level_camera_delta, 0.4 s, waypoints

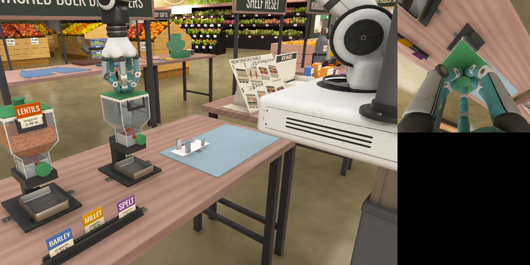R -235 183 884, 2 100 1, 80 -2 61, 17, tips 0 -17 146, 17 -5 146, 10 14 146, -9 13 146, -15 -5 146. Base. Camera 480, 0 36 93, 100 1 0

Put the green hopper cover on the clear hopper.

R501501500500500500504t500498500i501500500m501502500r500501500l499500500 B500500500
